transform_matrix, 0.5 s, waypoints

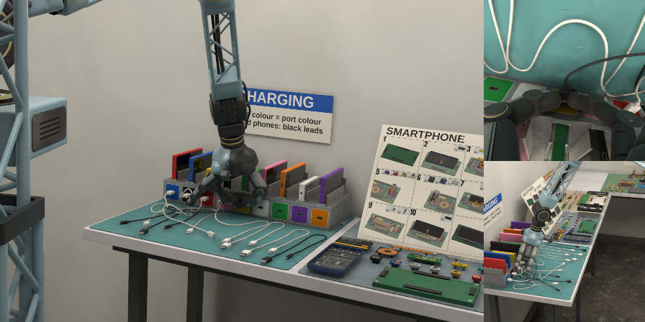R 760 -363 37, 30 -12 -95, 20 98 -6, 8, tips 0 -17 159, 30 126 155, 0 15 161, -30 126 155. Camera -939 -542 495, 97 10 -20, 12 -99 5
matrix: -0.932 0.202 0.302 0.760 0.174 0.978 -0.118 -0.363 -0.319 -0.057 -0.946 0.037; gripper: 0.008; thumb: 0.000 -0.017 0.159; index: 0.030 0.126 0.155; middle: 0.000 0.015 0.161; ring: -0.030 0.126 0.155

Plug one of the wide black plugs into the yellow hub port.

matrix: -0.929 0.210 0.305 0.737 0.184 0.977 -0.111 -0.357 -0.321 -0.047 -0.946 0.047; gripper: 0.000; thumb: 0.000 -0.006 0.152; middle: 0.000 -0.002 0.151; ring: -0.030 0.126 0.156
